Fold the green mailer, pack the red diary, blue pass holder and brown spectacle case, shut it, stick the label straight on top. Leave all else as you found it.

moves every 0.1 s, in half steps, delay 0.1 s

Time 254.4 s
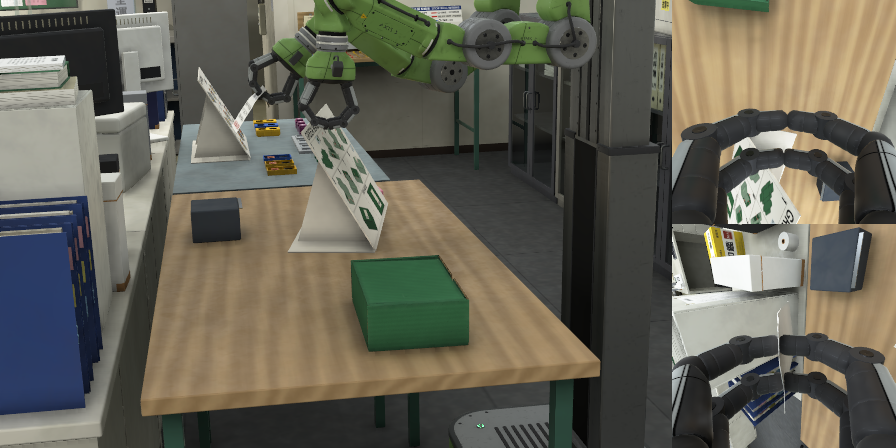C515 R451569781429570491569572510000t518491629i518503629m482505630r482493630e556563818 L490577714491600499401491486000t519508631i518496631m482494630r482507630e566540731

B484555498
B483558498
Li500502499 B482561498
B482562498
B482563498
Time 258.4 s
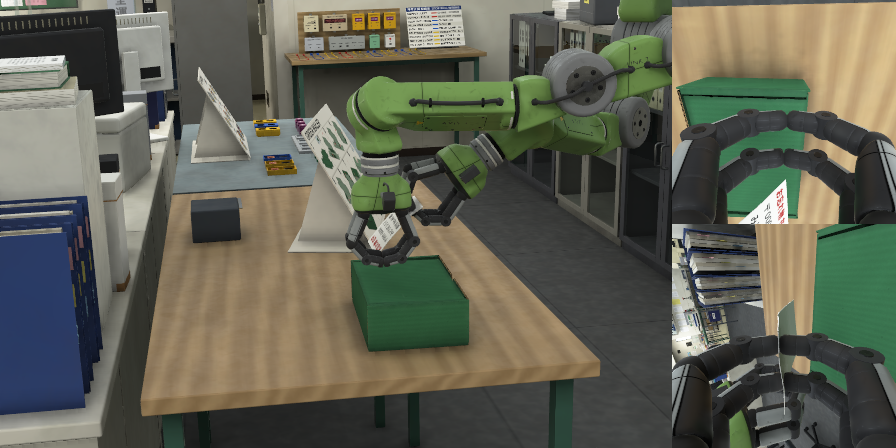C515 R523602648418557494557582505000t518491629i518503630m482505630r482493631e627577707 L511617622501600500400501492000t519508630i518495630m482494630r482507630e588547623

hold
hold
hold
L499498502m500501499
L497498501
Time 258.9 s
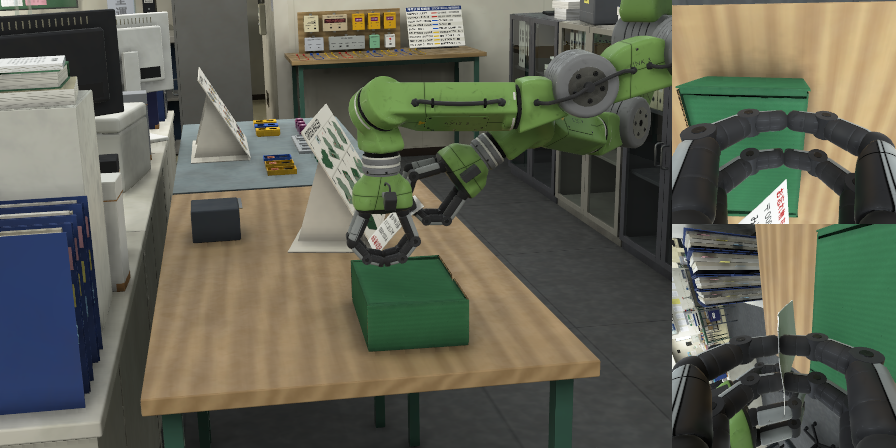C515 R523602648418557493557582505000t518491629i518503630m482505630r482493631e627577707 L511617622500600500400500492000t519508630i518495630m482494630r482507630e588548623

hold
Lm500502499
hold
hold
R503526502 L501496520
R504552501 L499494540
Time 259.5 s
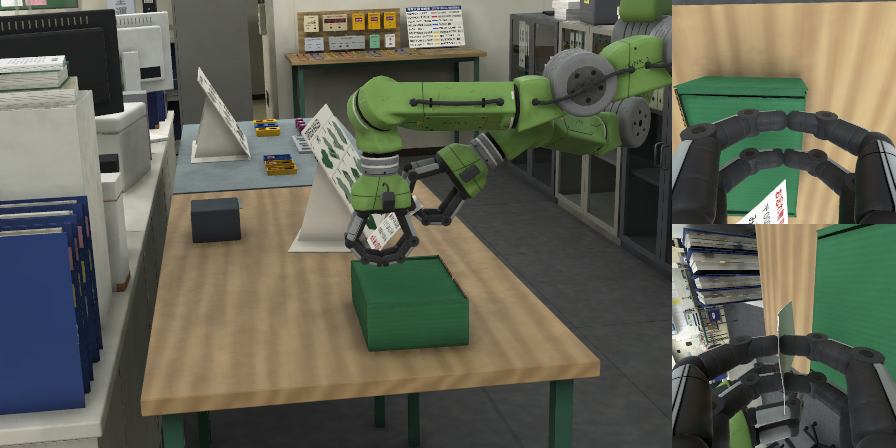C515 R523602648418557493557582505000t518491629i518503630m482505630r482493631e627577707 L511617622500600500400500492000t519508630i518495630m482493630r482507630e588547623

R506556502 L498494549
R508544503 L498494549
R508534503498500499500 L498494549
R511528502m500487489 L499494548
R512522501 L499494548
